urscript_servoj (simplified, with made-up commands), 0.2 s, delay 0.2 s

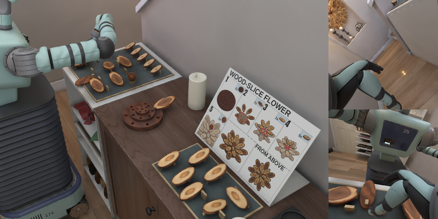R joints 98 31 -75 83 -105 141 54, 398 -60 910, -18 -47 -87, -93 36 0, 70, tips 13 -2 105, 17 81 106, 3 81 105. L joints -52 31 54 134 101 -68 -4, 179 492 808, 0 0 -100, -100 0 0, 81, tips 13 10 103, 18 -89 104, 3 -90 105. Torso joints 163. Base. Camera -77 -1558 1816, 40 67 -62, 85 -52 -1
right: servoj([1.7040, 0.5490, -1.3128, 1.4440, -1.8390, 2.4681, 0.9388])
right: rq_move(34)
right: set_thumb([0.013, -0.002, 0.105])
right: set_index([0.017, 0.081, 0.106])
right: set_middle([0.003, 0.081, 0.105])
left: servoj([-0.9150, 0.5384, 0.9366, 2.3407, 1.7587, -1.1935, -0.0761])
left: rq_move(0)
left: set_thumb([0.013, 0.010, 0.103])
left: set_index([0.018, -0.089, 0.104])
left: set_middle([0.003, -0.090, 0.105])
set_torso([0.163])
set_base([0.000, 0.000, 0.0000])

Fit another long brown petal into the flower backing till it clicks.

right: servoj([1.5805, 0.5962, -1.1700, 1.4370, -1.8039, 2.3944, 1.2492])
set_base([0.000, 0.000, -0.0004])
